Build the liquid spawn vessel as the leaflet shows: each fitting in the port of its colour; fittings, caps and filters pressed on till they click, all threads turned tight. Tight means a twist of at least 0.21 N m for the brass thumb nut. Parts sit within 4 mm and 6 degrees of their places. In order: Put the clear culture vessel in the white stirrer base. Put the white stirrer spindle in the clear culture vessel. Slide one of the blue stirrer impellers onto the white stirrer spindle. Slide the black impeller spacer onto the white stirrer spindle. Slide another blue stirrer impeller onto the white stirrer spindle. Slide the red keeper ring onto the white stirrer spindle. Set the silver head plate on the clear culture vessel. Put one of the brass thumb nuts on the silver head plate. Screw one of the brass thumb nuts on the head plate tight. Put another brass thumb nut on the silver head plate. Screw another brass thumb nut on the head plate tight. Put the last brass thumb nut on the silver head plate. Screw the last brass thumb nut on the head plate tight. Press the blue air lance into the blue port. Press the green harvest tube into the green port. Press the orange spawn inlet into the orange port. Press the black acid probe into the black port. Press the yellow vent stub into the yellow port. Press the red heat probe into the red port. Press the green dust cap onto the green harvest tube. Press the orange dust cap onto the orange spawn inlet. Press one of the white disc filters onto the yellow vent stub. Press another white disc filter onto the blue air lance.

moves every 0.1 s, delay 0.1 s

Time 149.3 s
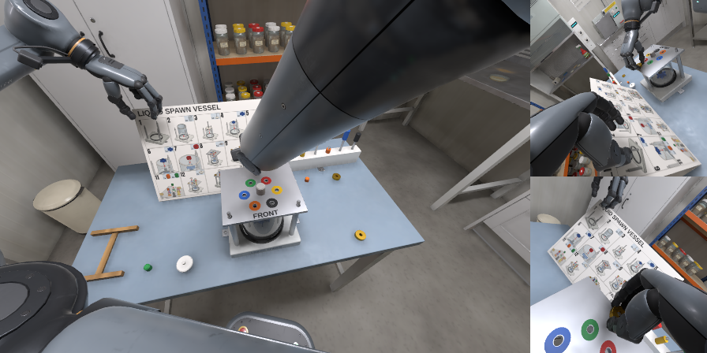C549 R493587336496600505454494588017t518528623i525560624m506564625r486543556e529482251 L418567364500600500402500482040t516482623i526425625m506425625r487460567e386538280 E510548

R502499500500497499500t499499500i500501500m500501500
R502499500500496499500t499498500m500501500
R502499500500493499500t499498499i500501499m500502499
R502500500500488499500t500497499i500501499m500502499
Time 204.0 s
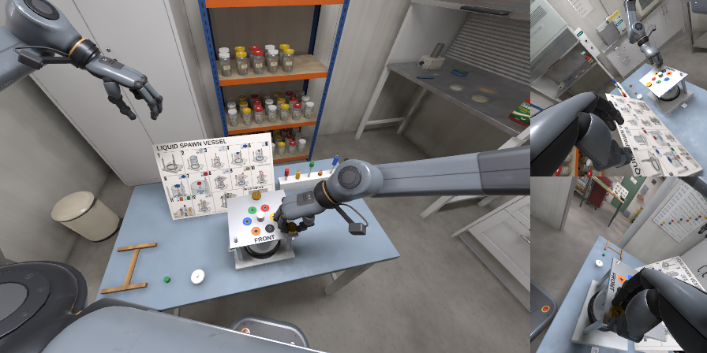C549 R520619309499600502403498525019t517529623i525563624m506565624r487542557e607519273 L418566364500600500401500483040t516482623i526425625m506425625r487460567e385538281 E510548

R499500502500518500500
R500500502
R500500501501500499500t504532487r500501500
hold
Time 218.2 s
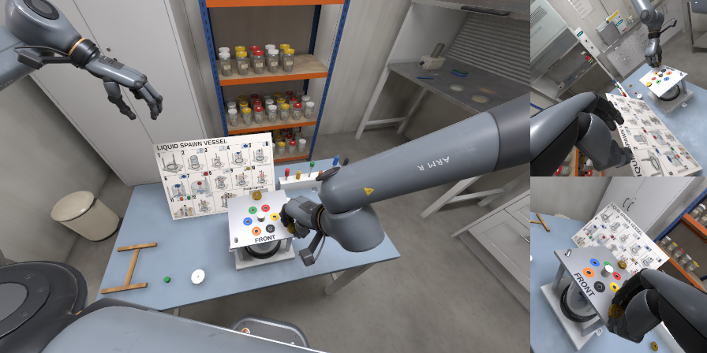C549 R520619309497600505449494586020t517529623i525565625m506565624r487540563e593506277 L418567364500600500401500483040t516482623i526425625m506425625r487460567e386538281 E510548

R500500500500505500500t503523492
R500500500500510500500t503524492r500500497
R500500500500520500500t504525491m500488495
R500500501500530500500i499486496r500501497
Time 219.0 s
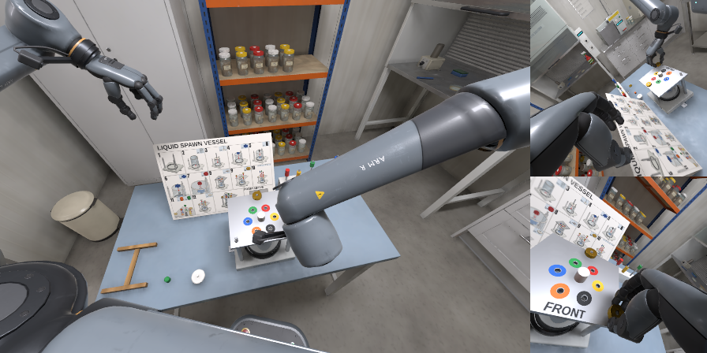C549 R520619310502600505544495590019t517529623i525565625m506564624r487542557e578516292 L418567364500600500401500483040t516482623i526425625m506425625r487460567e386538281 E510548

R501500502500555499500r500501499
R501501502500555499500
R502501502500555499500
R502500502500555499500e490523509
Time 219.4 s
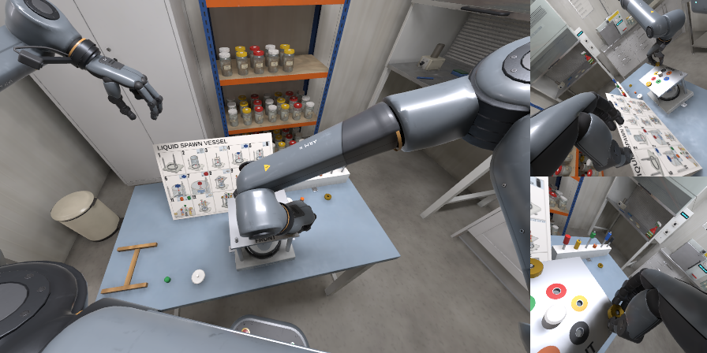C549 R521619310505600501596495527019t517529623i525565625m506565624r486543556e568527299 L418567364500600500401500483040t516482623i526425625m506425625r487460567e386538280 E510548

R502500501500555499500e492513505
R503500500500555500500e497508502
R503500500501554500500
R503500500500555500500
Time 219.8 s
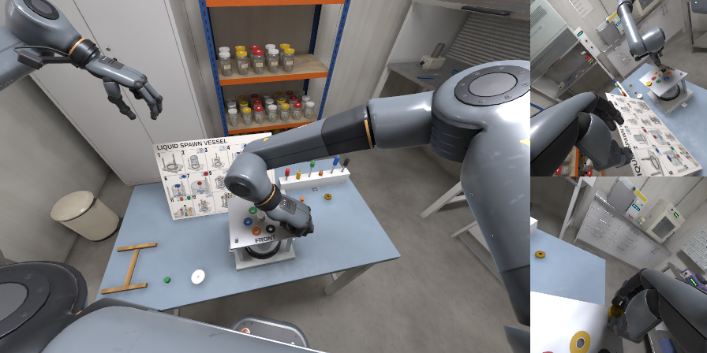C549 R521619310505600498590495457019t517529623i525565625m506565624r486543556e567533300 L418567364500600500401500483040t516482623i526425625m506425625r487460567e386538280 E510548

R503500499500556500500
R502500498500555500500
R502500498500554500500
R501500498500555500500
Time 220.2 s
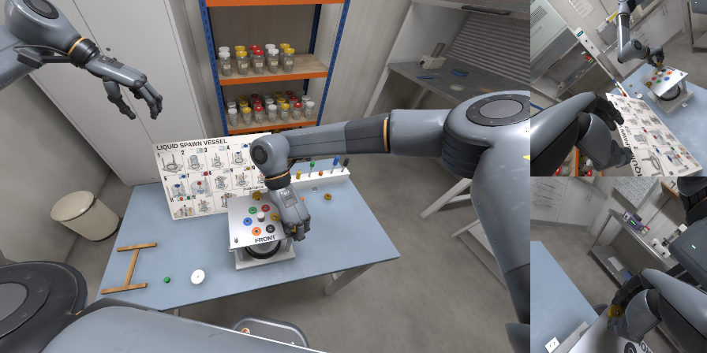C549 R521619310501600495528495404019t517529623i525565625m506564624r486543556e579540298 L418566364500600500401500483040t516482623i526425625m506425625r487460567e386537280 E510548

R501500497500555500500
R501500497500555500500
R501500497500555500500
R500500497500555500500
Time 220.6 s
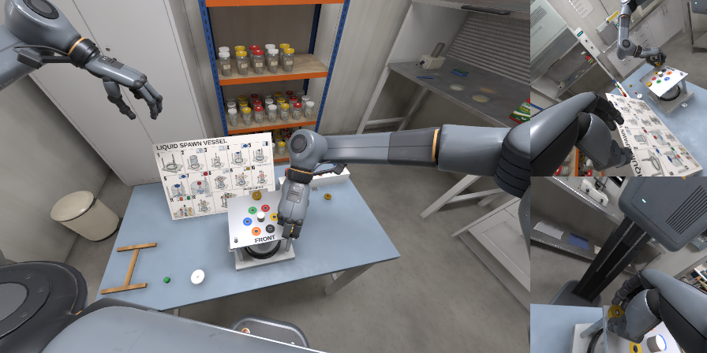C549 R521619309497600495448495415019t517528623i525564625m506564624r486543556e598542289 L418566364500600500401500483040t516482623i526425625m506425625r487460567e386538280 E510548

R500500497500555500500
R500500497500555500500
R499500498500555500500
R499500498501553500500e517474471
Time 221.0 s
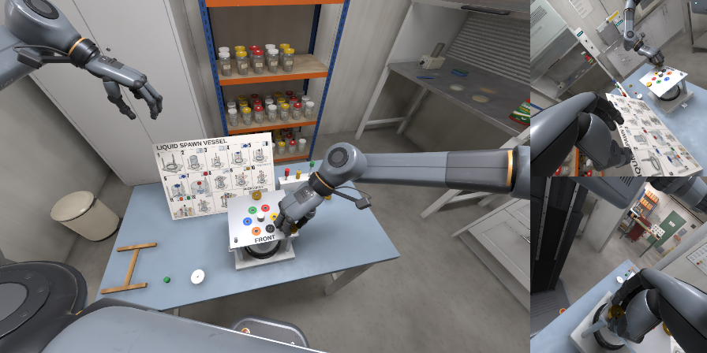C549 R521619309495600499400495492019t516529623i525565625m506565624r486543556e613538275 L418566364500600500401500483040t516482623i526425625m506425625r487460567e386538281 E510548

R499500498501544500500
R499500499501536500500
R499500499501532500500
R500500499501523500500
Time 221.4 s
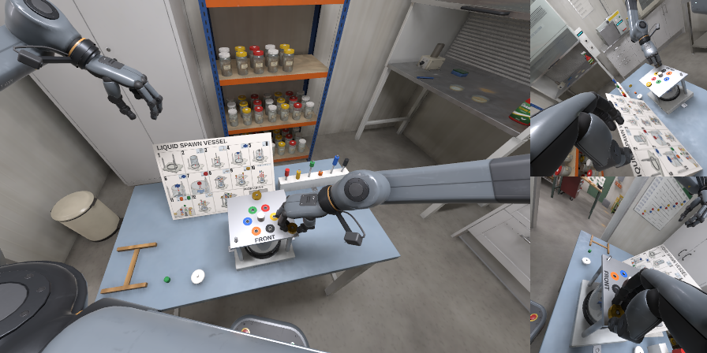C549 R520619309494600502410494544019t516529623i525565625m506565624r486543556e610522271 L418566364500600500401500483040t516482623i526425625m506425625r487460567e386538281 E510548

hold
R501500500
hold
Rt505529489i499484495
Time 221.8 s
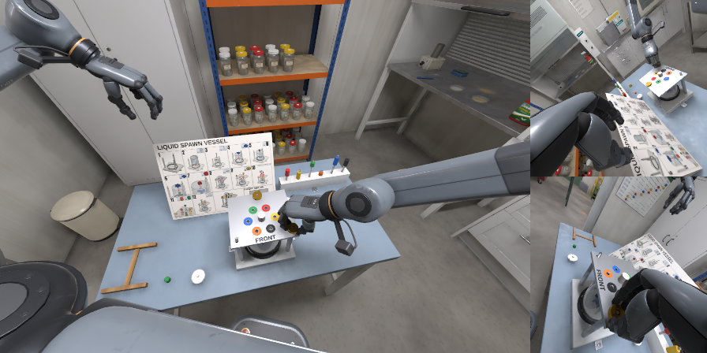C549 R521619309495600502412494548019t516529623i525565625m506565624r486543556e606516272 L418566364500600500401500483040t516482623i526425625m506425625r487460567e386538281 E510548

Rt502514496i499492498m500493497
R500500500500498500500t499500500i500499500m500499500
R500500499500497500500t499499500i500501500m500501500
Rt500499500i500501500m500502500
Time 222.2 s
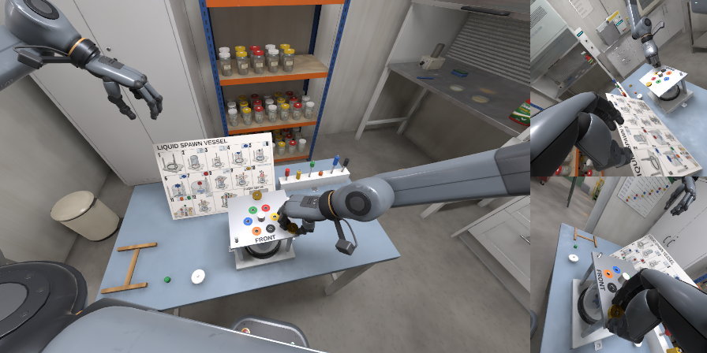C549 R521619309495600502411494546023t516527623i525566625m506566625r486543556e608518272 L418566364500600500401500483040t516482623i526425625m506425625r487460567e386538280 E510548

R500500499500495500500t500499500i500502500m500502500
R499500499500489500500t500497500i500503500m500503500
R500500500500480500500t500494500i501505500m500505500r500498504
R501500500500468501500r500497506
